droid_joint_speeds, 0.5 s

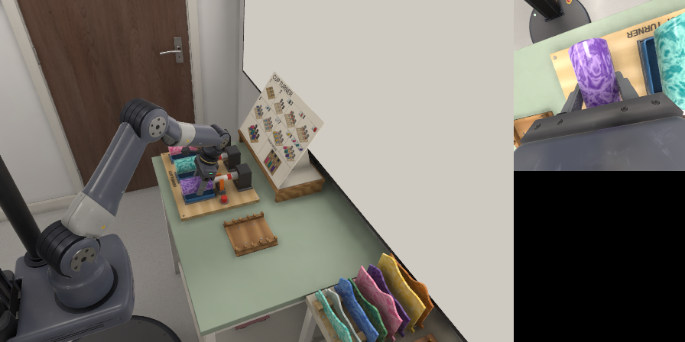R joints -32 56 65 12 76 -152, 454 302 65, -35 1 -94, 0 100 2, 58. Torso joints 538. Base. Camera 255 -669 977, 31 70 -65, 93 -37 5

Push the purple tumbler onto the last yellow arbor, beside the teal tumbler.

[0.02, 0.03, -0.06, -0.01, 0.03, -0.01, 0.57, 0.000, 0.000, 0.000, 0.000]
